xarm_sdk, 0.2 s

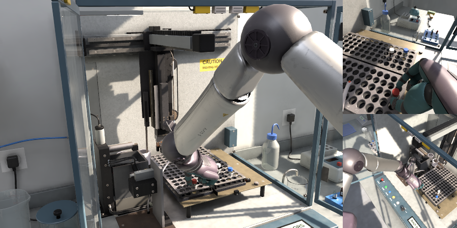R 472 484 52, 34 37 -86, 73 -68 0, 11, tips 15 28 124, 16 65 126, 6 44 74, -10 40 65, -21 39 59. Camera -308 236 496, 89 36 -28, 37 -93 -3
arm.set_servo_cartesian([472.1, 484.1, 52.4, -180.0, -30.4, 47.2])
arm.set_gripper_position(102)
arm.move_thumb(14.9, 28.2, 124.5)
arm.move_index(15.5, 65.3, 125.7)
arm.move_middle(6.3, 44.0, 74.2)
arm.move_ring(-10.3, 40.0, 65.4)
arm.move_little(-21.4, 38.9, 59.4)

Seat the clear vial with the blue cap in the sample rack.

arm.set_servo_cartesian([474.8, 482.0, 69.0, -180.0, -30.3, 46.9])
arm.set_gripper_position(103)
arm.move_thumb(15.3, 28.3, 124.5)
arm.move_index(14.6, 65.3, 125.8)
arm.move_middle(6.3, 44.1, 74.5)
arm.move_ring(-10.4, 40.0, 65.0)
arm.move_little(-21.6, 38.9, 58.6)
